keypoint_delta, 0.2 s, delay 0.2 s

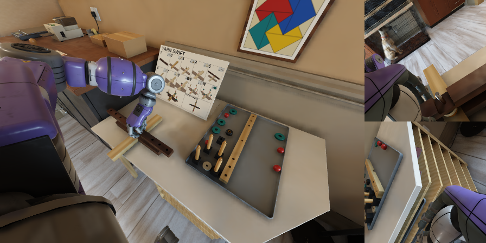R 79 491 -76, -52 15 84, 69 66 31, 5, tips 15 37 124, 21 56 125, 4 56 125, -13 57 121. L -186 440 357, -4 100 3, 59 0 80, 28, tips 15 -25 124, 24 -68 126, 6 -68 126, -10 -43 55. Base. Head 45 47. Camera 508, 0 73 68, 100 0 0

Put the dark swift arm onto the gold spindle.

R500500500t500500500i500500500m499500501r500500500 L500494500507500509494500491t500506500i500495500m500495500r500501505 B500500500
